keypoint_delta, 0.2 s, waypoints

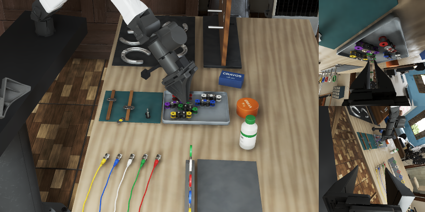R -362 809 1118, 78 52 35, 63 -61 -49, 75. L 75 960 1284, 58 71 -40, 57 -1 82, 13. Camera 1004, 0 61 79, 100 0 0

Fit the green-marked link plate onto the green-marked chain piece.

R500500500 L500506499497500498503500506
